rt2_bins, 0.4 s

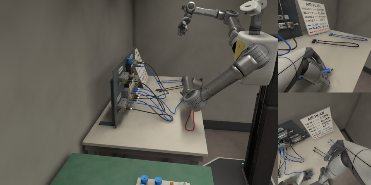R 465 -496 464, -14 74 -66, 60 -47 -65, 11, tips 17 31 122, 18 71 123, 7 47 80, -11 43 71. L 393 -245 18, -26 -49 -83, -89 46 0, 0, tips 18 -39 121, 19 -62 123, 7 -49 68, -11 -45 61. Base. Camera 471 1555 759, 16 -91 -37, -99 -17 0

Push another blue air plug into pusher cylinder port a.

0 128 128 128 128 128 128 227 128 128 128 128 128 128 128 128 128 128 128 128 135 139 177 131 134 168 255 128 129 128 128 128 128 128 128 129 128 128 128 128 128 128
